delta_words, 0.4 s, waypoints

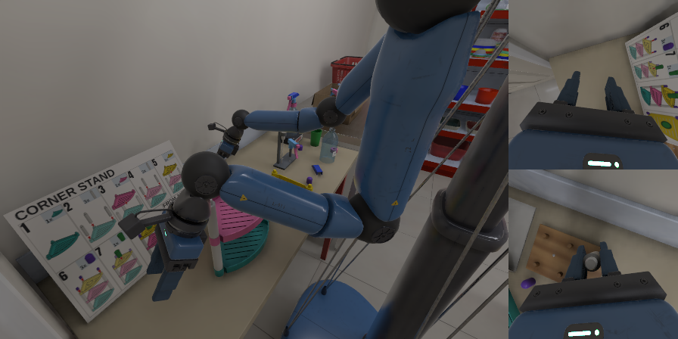R -159 529 868, -50 87 3, 6 0 100, 26. L -174 407 261, -44 87 -24, -49 0 87, 48. Base. Camera 1460, 0 54 84, 100 0 0

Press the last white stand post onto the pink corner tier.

R right 85 up 84 near 89 ccw 11 close 26 L right 0 B500500500
